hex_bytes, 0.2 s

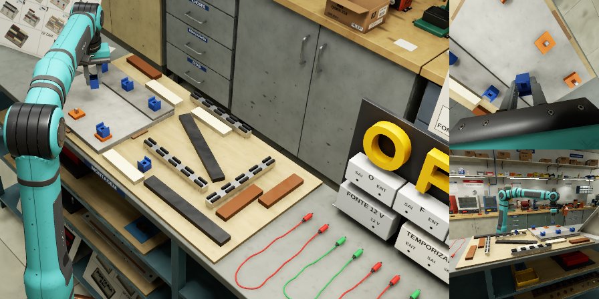R -352 1145 1606, 0 100 0, -97 0 -26, 25. Camera 2119, 3 66 75, 100 -5 0

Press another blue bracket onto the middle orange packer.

8E191081080C80164AFF7
